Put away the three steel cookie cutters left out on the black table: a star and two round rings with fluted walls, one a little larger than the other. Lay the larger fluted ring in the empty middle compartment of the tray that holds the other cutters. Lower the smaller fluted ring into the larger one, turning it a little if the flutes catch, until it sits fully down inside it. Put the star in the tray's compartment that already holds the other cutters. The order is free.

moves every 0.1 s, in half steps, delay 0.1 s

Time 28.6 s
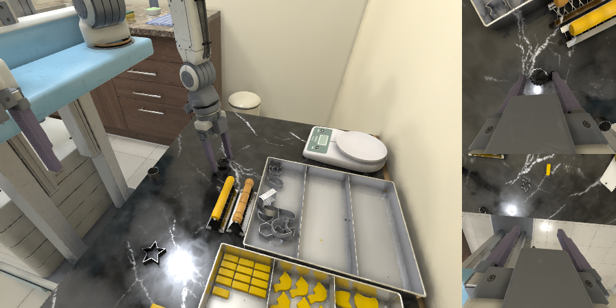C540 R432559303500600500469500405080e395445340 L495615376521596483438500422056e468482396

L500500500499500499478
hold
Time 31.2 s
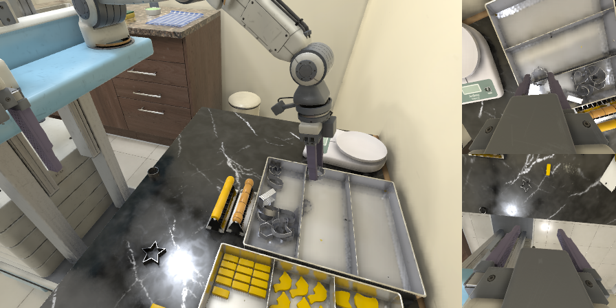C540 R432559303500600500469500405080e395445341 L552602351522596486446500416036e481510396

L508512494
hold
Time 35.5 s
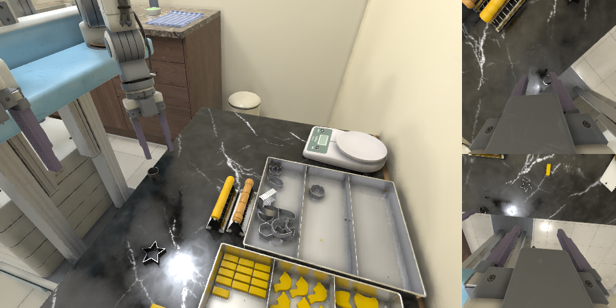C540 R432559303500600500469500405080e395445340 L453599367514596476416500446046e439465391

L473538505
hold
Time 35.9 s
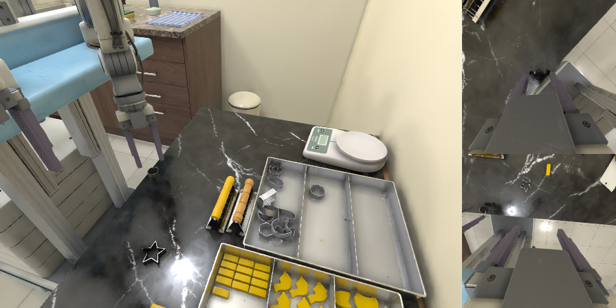C540 R432559303500600500469500405080e395445340 L447606368513596475412500452046e439472383

hold
L501520499
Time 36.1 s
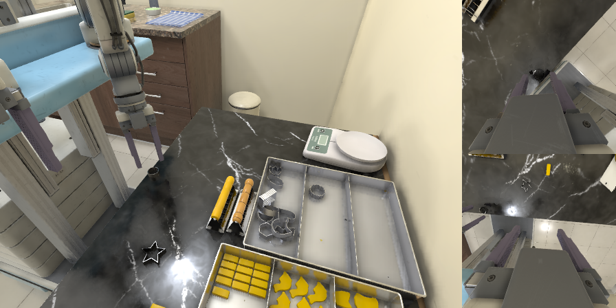C540 R432559303500600500469500405080e395445340 L447606368513596475412500452046e439472383

L501536499
L501546499
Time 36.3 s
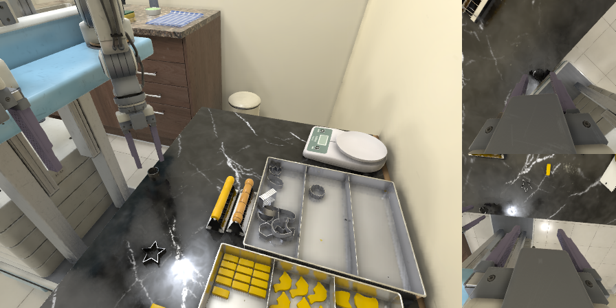C540 R432559303500600500469500405080e395445340 L447608368513596476412500452046e439472382

L501544499
hold
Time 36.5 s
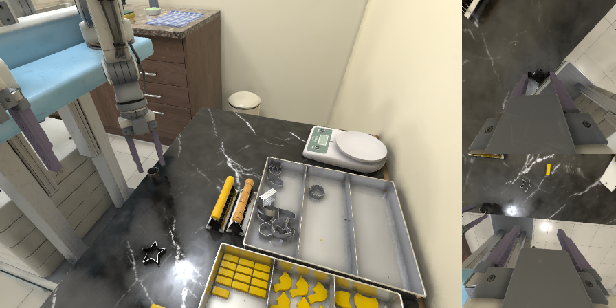C540 R432559303500600500469500405080e395445340 L447611368513596476412500452046e440476380

L500516500
hold
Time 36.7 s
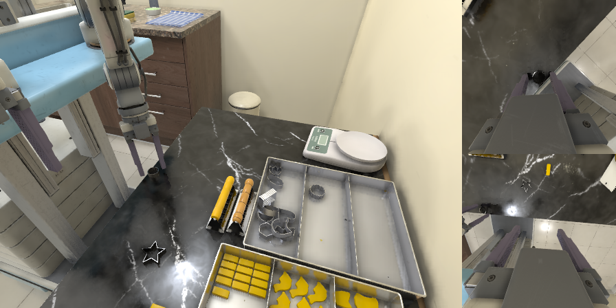C540 R432559303500600500469500405080e395445340 L447614367513596476412500452046e442479378

L500502500500500500480
hold
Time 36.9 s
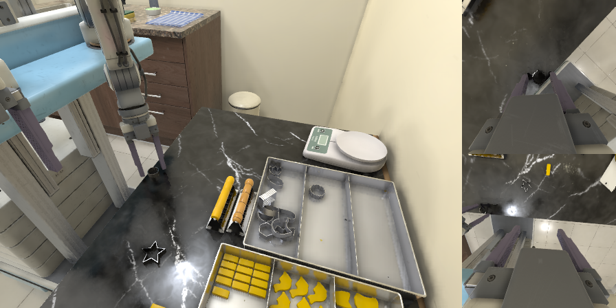C540 R432559303500600500469500405080e395445340 L447614367513596476412500452046e442480377

hold
hold
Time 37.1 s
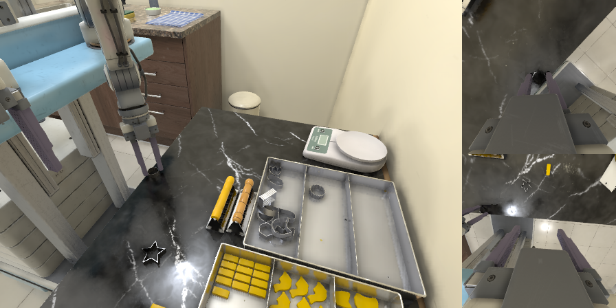C540 R432559303500600500469500405080e395445340 L447614367513596476412500452029e442480377

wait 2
L504476498500498500500
L513448498500496500500
L530416495500492500500
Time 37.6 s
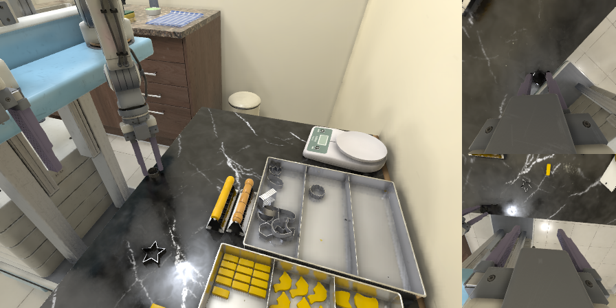C540 R432559303500600500469500405080e395445340 L448614367513596476413500452029e442479377

L549396494500488500500
L576398489500482500500
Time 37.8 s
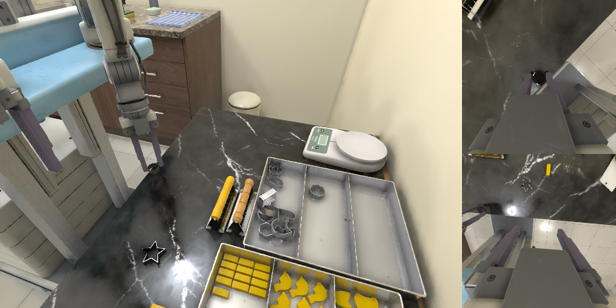C540 R432559303500600500469500405080e395445340 L449608367513596476413500450029e441474382

L601412485500476503500
L621440482500474503500
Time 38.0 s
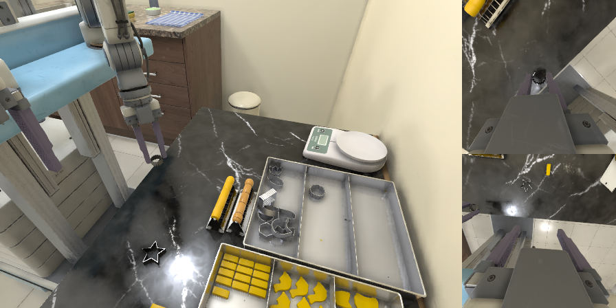C540 R432559303500600500469500405080e395445340 L454600366514596476415499447029e440466389

L637464480500472500500
L638482481501474499500
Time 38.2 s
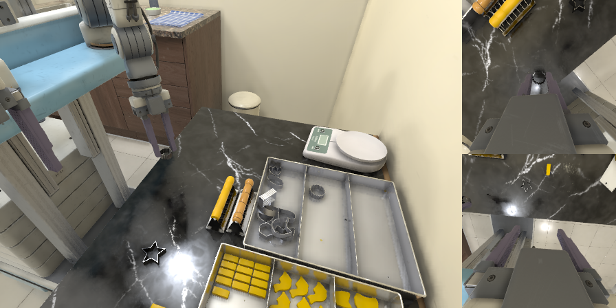C540 R432559303500600500469500405080e395445340 L462594365515596477419498441029e442462395

L638492481501478499500
L638498481501480499500
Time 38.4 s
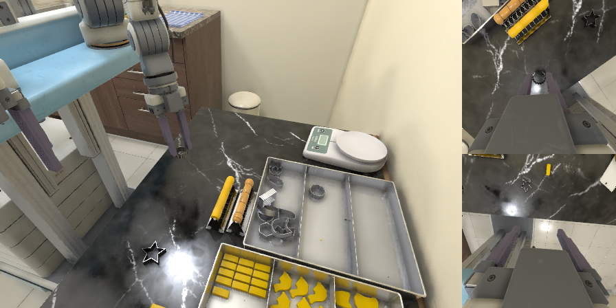C540 R432559303500600500469500405080e395445340 L473593363517596478424499435029e446463397

L644498481500482497500
L647500481499482499500
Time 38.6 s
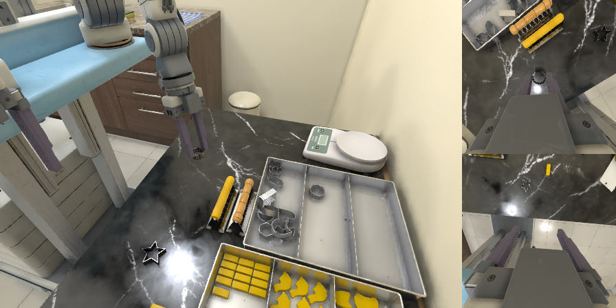C540 R432559303500600500469500405080e395445341 L483592361518596480427499431029e450465398

L648500479500484497500
L646500478500486500500
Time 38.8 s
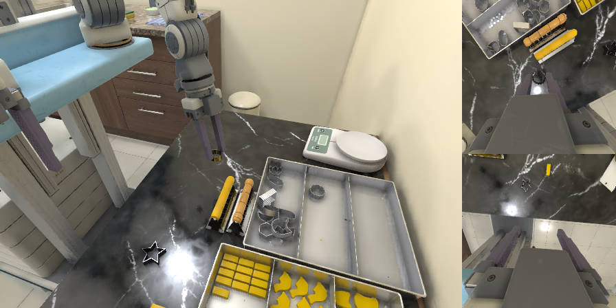C540 R432559303500600500469500405080e395445341 L494592359519596481431499428029e455468398

L646500478501488499500
L646500478500488500500
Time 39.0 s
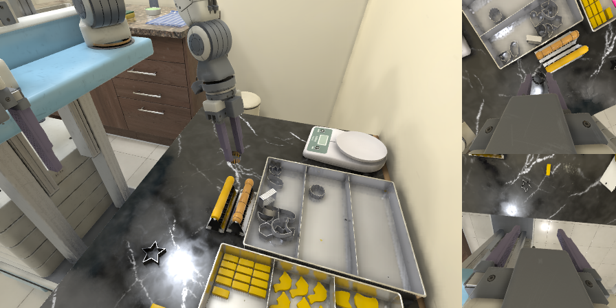C540 R432559303500600500469500405080e395445341 L505592358520596482434499425029e460472398

L646500478499488499500
L646502478499490499500
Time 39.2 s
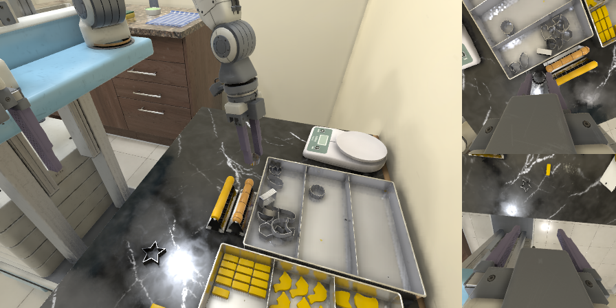C540 R432559303500600500469500405080e395445341 L517592356520596483436500423029e465477398

L646506478500492497500
L641518478500492497500
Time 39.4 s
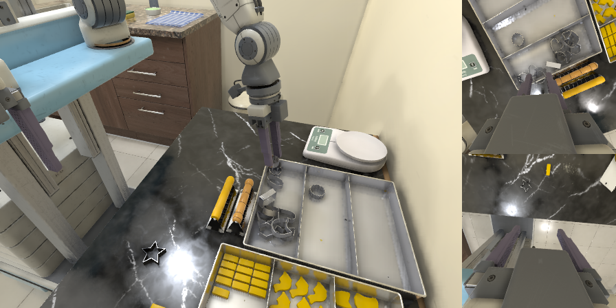C540 R432559303500600500469500405080e395445341 L528593354521596483438499421029e470483397

L632532478
L611544483499494499500
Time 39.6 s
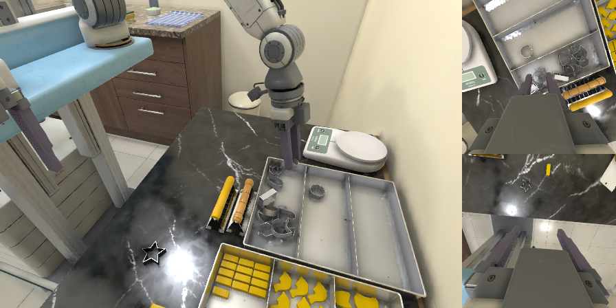C540 R432559303500600500469500405080e395445341 L539594352521596484440500420029e475491397

L587552486499496499500
L556544492
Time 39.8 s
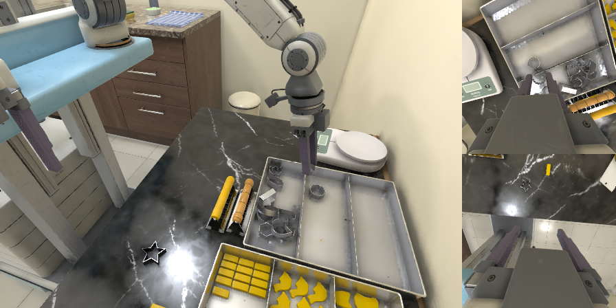C540 R432559303500600500469500405080e395445341 L548597351521596484441500419029e479502396

hold
L514512497
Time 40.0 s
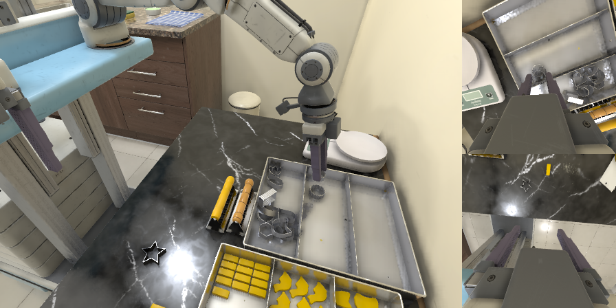C540 R432559303500600500469500405080e395445341 L554601350521596484442499419029e482513396

hold
hold
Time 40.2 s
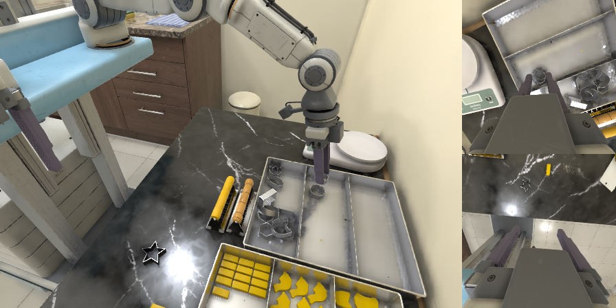C540 R432559303500600500469500405080e395445340 L555602350522596484442500418029e482516396

hold
L499510499
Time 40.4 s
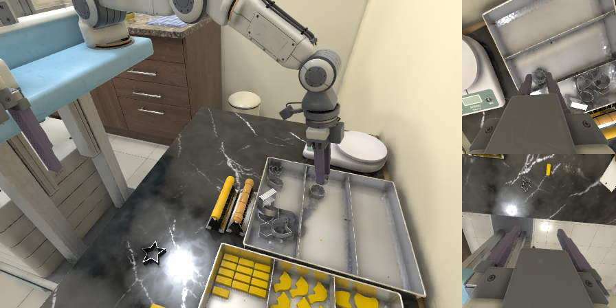C540 R432559303500600500469500405080e395445340 L555603349522596484442500418029e483516396

L497524497500498500500
L497534497
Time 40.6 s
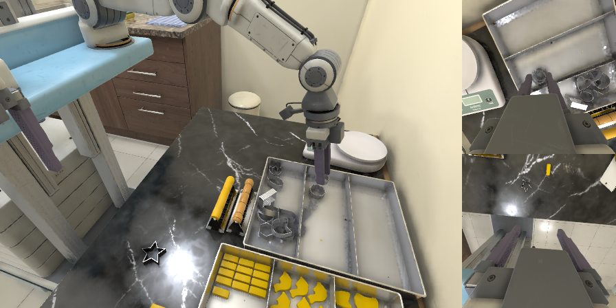C540 R432559303500600500469500405080e395445340 L555603349522596484442500418029e482516396

L498538496
L499536499
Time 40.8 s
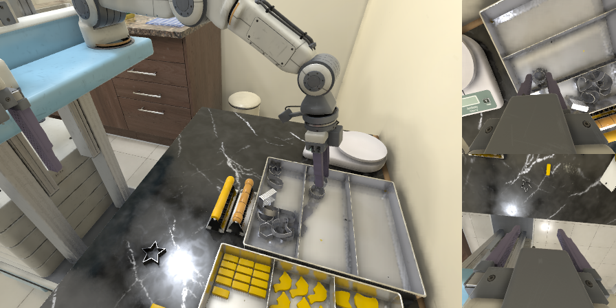C540 R432559303500600500469500405080e395445340 L555605349522596484443500418029e483518396

L499534499
L499528499
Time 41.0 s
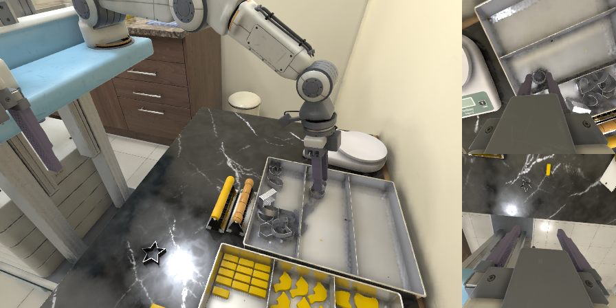C540 R432559303500600500469500405080e395445340 L555608349522596484443500418029e483521395

L500522500
L500514500
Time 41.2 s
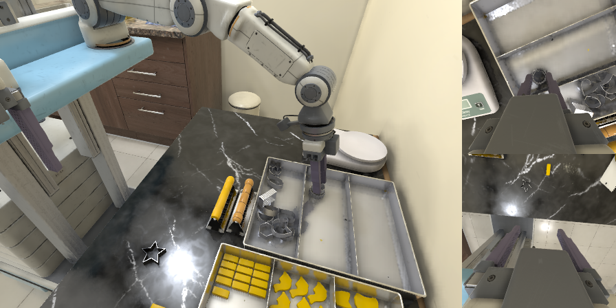C540 R432559303500600500469500405080e395445340 L555611349522596484443500418029e483523395

L500508500
hold
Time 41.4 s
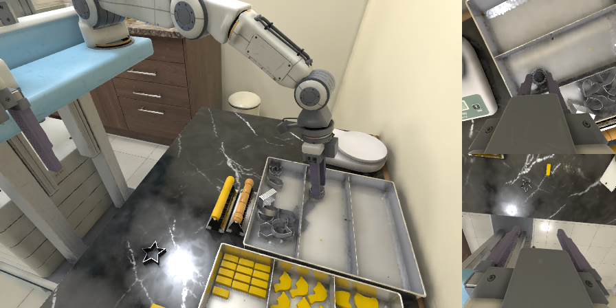C540 R432559303500600500469500405080e395445340 L555612349522596484443500418029e483524395

hold
hold
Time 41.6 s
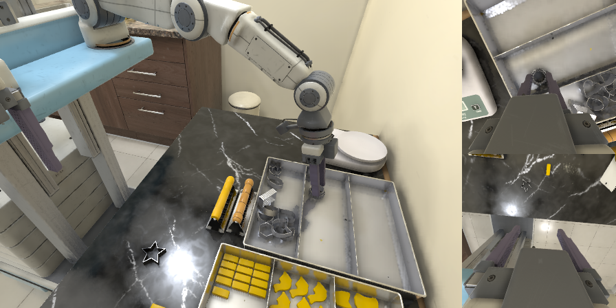C540 R432559303500600500469500405080e395445340 L555613349522596484443500418029e483524395

L500500500500500500510
L500500500500500500509
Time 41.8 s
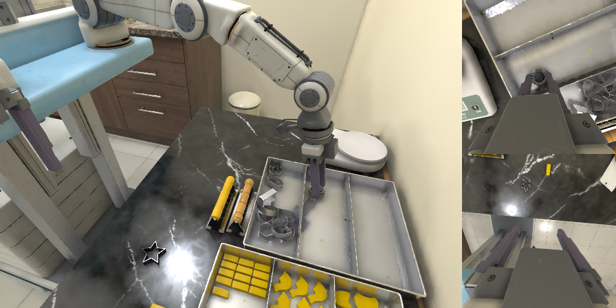C540 R432559303500600500469500405080e395445340 L555613349522596484443500418029e483524395

hold
hold
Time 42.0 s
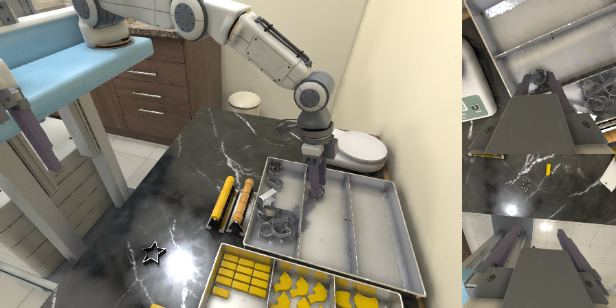C540 R432559303500600500469500405080e395445340 L555613349522596484443500418038e483524395

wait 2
R495500485 L494474497
R490500469 L484446493500502500500
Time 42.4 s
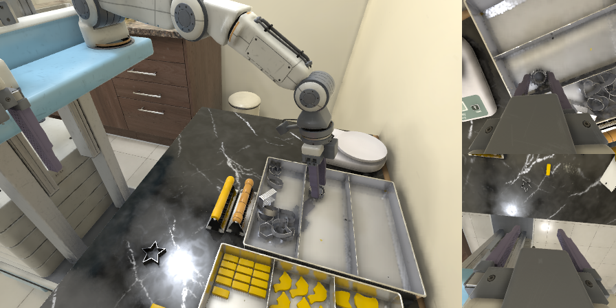C540 R432559303500600500469500405080e395445340 L555613349522596484443500418038e483525395

R483500445 L464412483500506500500
R476500431 L441398475501510501500
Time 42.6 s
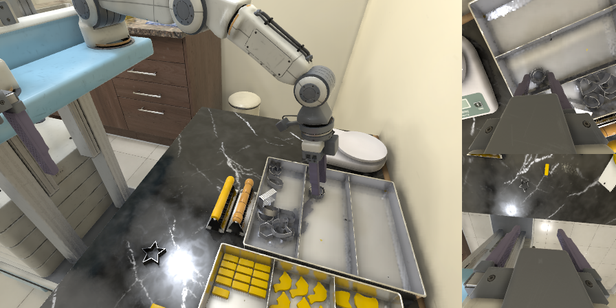C540 R432559300500600500469500405080e395445340 L554608348522596484443500418038e482521395

R473500417 L414406463503514503500
R470500409 L389424454504518504525
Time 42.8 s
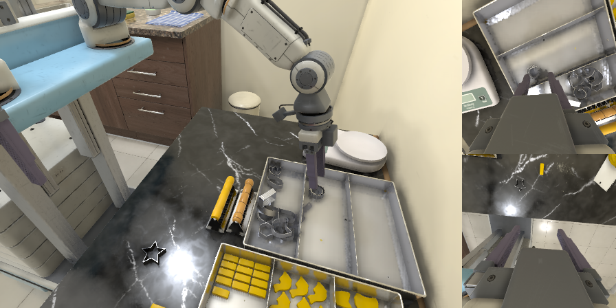C540 R430559295500600500469500405080e396445337 L549600346522596483440500420038e481512394

R470500406 L371452448504522507500
R470500409 L362474443506524508500
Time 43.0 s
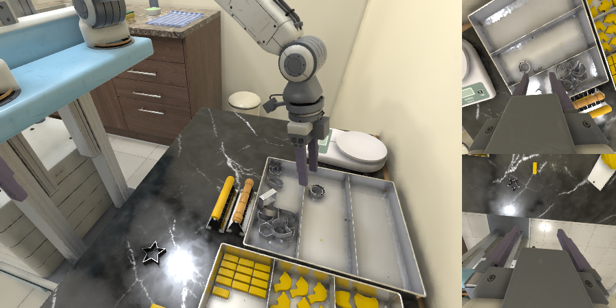C540 R427559288500600500469501405080e396446334 L541595343520597484437500423059e477502393

R475500422 L358490441506526508500
R479500437 L356496440507528507500
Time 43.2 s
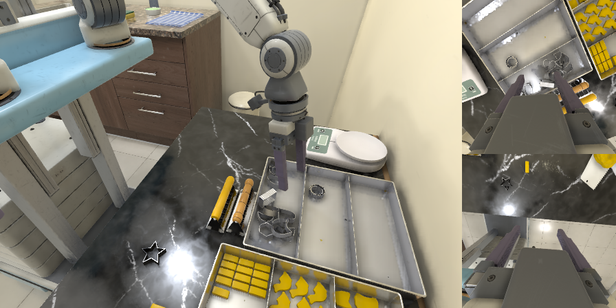C540 R425559281500600501469501405080e397447330 L530593338517597484432500427063e472495391

R486498459 L356498440507530507500
L356498440507530507500
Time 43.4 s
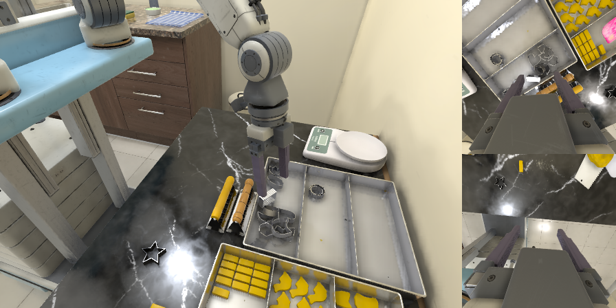C540 R423559276500600501469501405080e397448326 L519592334514598484427500432063e467491388

L356500440507530507500
R500500497 L356500440507530507500
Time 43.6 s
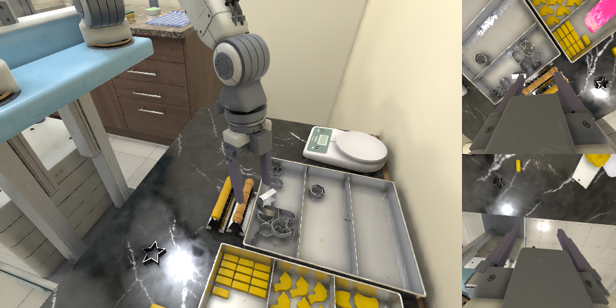C540 R423559274500600500469500405080e397449325 L508592329512598485421500438063e462488385

L358500438506532505500
L358500438506532505500
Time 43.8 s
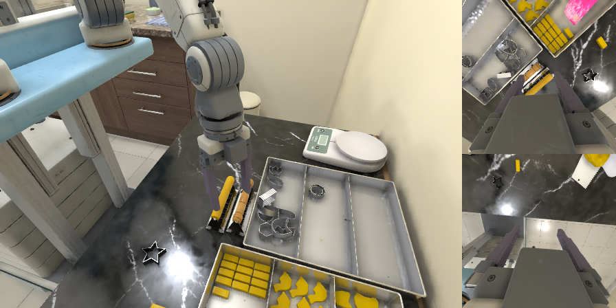C540 R423559274500600500469500405080e397449325 L497592325509599486417500445063e457486382

L358508441507534504500
L361518441507532504500
